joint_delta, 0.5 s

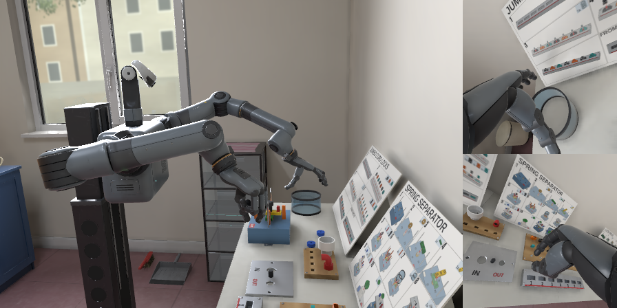R joints 134 127 -124 120 -108 72 -134, 462 -412 213, 1 -1 -100, 89 -46 1, 4, tips 17 32 124, 25 61 125, 6 44 75, -13 40 67. L joints 103 55 -110 81 -101 50 -110, 675 163 101, 0 0 -100, -97 -25 0, 96, tips 17 33 109, 31 -126 111, 6 -127 111, -20 -127 108. Torso joints 581. Base. Camera 479 -1294 573, -7 97 -22, 100 6 -5

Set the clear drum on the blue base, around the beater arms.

R500499500500500501502499t500500500i500500500m500500500r500500499 L486491496497484488516500t500500500m500500500r500500500 B500500500
